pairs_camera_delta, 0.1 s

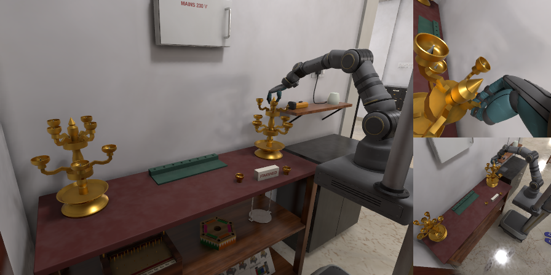R 362 -182 1309, -5 93 38, -93 -17 31, 4, tips 14 30 104, 21 46 106, 5 48 105. Base. Camera 523, 1 -95 -32

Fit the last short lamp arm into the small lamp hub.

position x=+1 y=+3 z=+1 rotation rx=-0.3 ry=-0.7 rz=+0.4 grip=-4 thumb thumb_x=+2 thumb_y=+9 thumb_z=-3 index index_x=-1 index_y=-5 index_z=-2 middle middle_x=+0 middle_y=-3 middle_z=-1 | base forward=+0 left=+0 turn_left=+0.0
